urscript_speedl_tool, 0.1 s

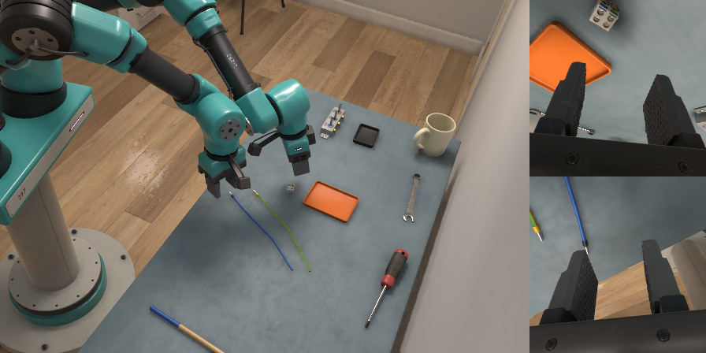R -34 886 807, 3 100 -4, -77 0 -64, 41. L 146 900 911, 25 97 0, -19 5 98, 51. Camera 983, 5 72 69, 100 -7 0

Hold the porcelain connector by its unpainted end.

speedl(in_tool([0.000, 0.000, 0.000, 0.00, 0.00, 0.00]), a=5) # right
rq_move(144) # right
speedl(in_tool([-0.002, -0.001, 0.007, 0.00, 0.00, 0.00]), a=5) # left
rq_move(116) # left
